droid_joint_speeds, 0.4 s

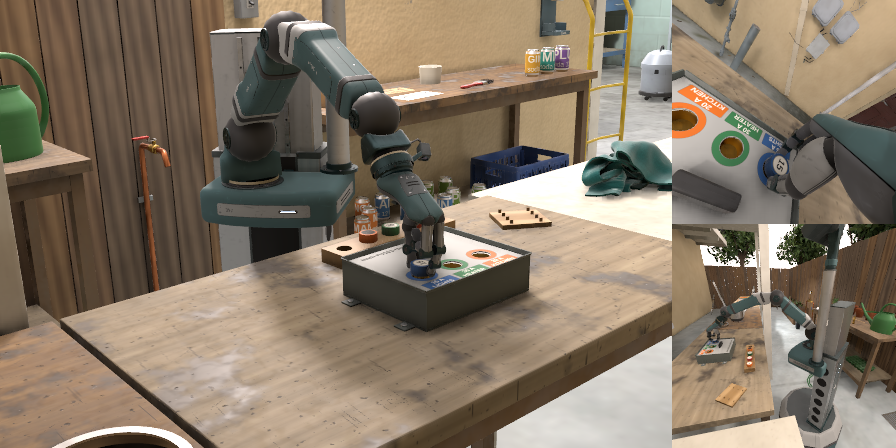R joints -37 42 70 31 -1, 618 442 77, 1 -1 -100, 78 62 0, 16, tips 12 25 125, 19 67 125, 6 45 69. Torso joints 491. Base. Camera 1771 571 511, -93 -21 -30, -21 98 -3

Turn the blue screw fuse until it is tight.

[0.00, 0.00, 0.00, 0.00, 0.00, 0.76, -0.006, -0.042, 0.007, -0.003, 0.042, 0.007, 0.000, 0.000, 0.000, 0.000, 0.000, 0.000, 0.000]
